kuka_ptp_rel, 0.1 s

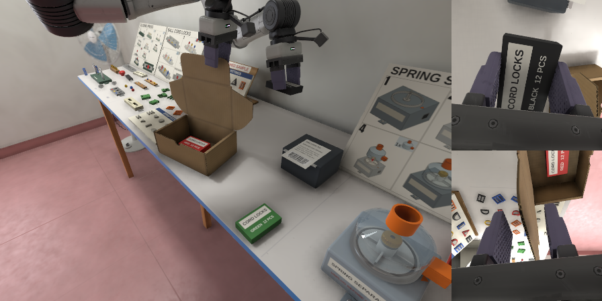R joints 56 6 -78 88 63 -100 63, 429 65 288, -14 -4 -99, 26 -97 0, 39. L joints 18 7 -9 92 13 -90 13, 554 210 215, 31 -10 -95, 4 -99 11, 54. Torso joints 588. Base. Camera 962 -313 446, -66 48 -58, 62 79 -5

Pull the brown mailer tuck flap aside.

R: PTP_REL {A1 -0.55, A2 0.04, A3 -0.32, A4 -0.36, A5 -0.54, A6 0.58, A7 -0.25}
R: GRIP(24.1)
L: GRIP(42.0)
